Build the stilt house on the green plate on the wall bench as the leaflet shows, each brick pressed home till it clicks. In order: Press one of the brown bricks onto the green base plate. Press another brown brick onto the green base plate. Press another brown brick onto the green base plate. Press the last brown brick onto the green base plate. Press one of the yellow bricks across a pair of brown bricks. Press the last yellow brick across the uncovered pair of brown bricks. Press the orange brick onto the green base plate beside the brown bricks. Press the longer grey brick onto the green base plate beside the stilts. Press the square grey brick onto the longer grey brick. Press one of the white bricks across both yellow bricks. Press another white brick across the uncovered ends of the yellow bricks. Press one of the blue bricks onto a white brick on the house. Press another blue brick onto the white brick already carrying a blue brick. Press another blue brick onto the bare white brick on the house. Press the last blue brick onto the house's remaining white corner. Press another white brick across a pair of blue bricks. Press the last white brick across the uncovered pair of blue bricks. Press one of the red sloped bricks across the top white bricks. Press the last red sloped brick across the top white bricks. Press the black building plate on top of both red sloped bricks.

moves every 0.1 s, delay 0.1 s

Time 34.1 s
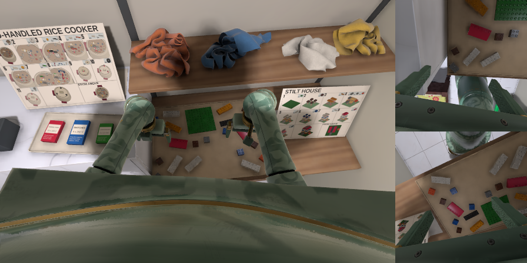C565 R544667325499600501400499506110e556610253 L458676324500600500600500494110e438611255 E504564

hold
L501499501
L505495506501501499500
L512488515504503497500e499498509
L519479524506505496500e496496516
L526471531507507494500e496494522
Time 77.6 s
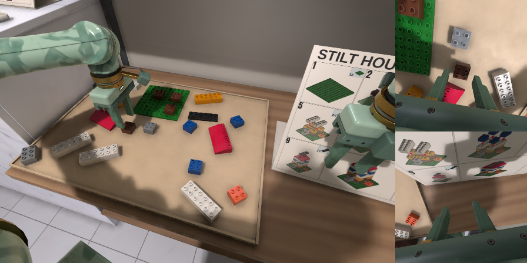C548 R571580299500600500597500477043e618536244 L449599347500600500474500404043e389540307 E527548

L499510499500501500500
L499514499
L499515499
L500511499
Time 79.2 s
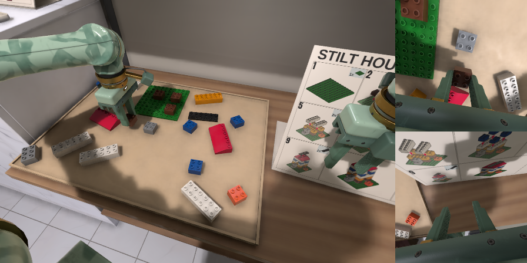C548 R571580299500600500597500477043e618536244 L451600351500600500473500404030e391541309 E527548

L525493538500498500500
L523505537501498500500
L517513527
L511515517501499500500
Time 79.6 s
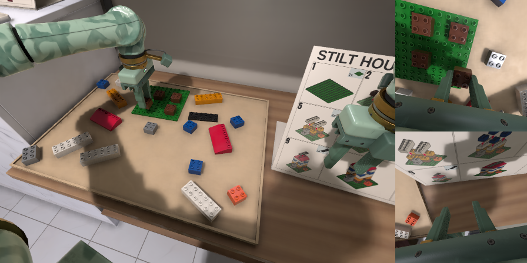C548 R571581299500600500597500477043e617536244 L462600368500600499476499403030e407540321 E527548

L505510508
hold
hold
hold
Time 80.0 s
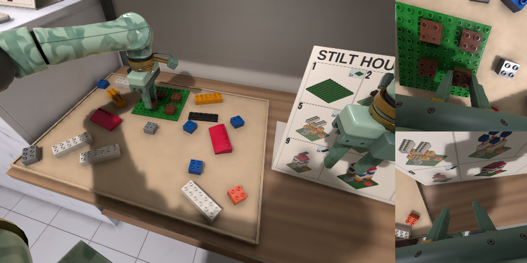C548 R571581299500600500597500477043e618536244 L463602370500600500476500403030e409541322 E527548

L499502499
L499505499
L500505499
L500505499
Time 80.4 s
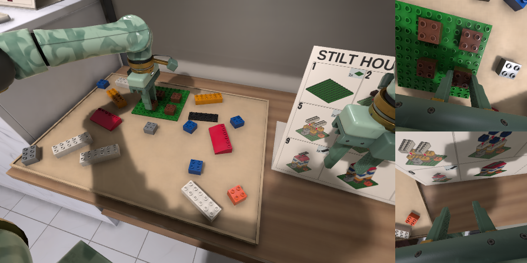C548 R571581299500600500597500477043e618536244 L463604370500600500476500403030e409542322 E527548

L500505499
L499506500
L499508500
L499511499499500500500
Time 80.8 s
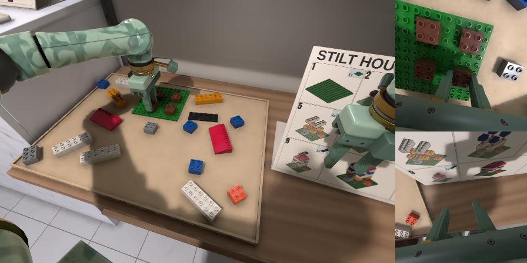C548 R571581300500600500597500477043e617537245 L463606370500600500476500403030e409543322 E527548

L499509499
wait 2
L499504500
L499500500500499500513
L499499500
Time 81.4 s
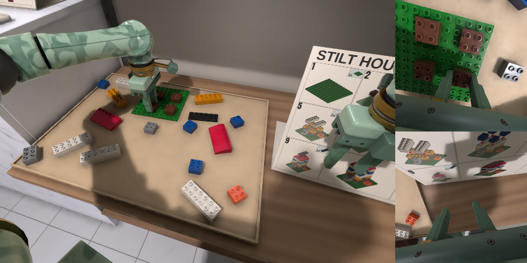C548 R571581300500600500597500477043e617537245 L463606370500600500476500403030e409543322 E527548

L500499499500500500500
hold
L500497500
L498488501500501500500
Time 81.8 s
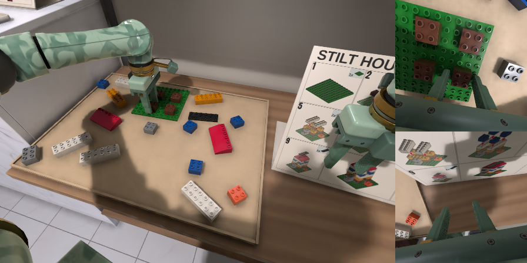C548 R571581299500600500597500477043e617536244 L463606370500600500477500403043e409543322 E527548

L494479501500503500500
L484478505500508500500
L471483511500515500500
L458492517500522500500
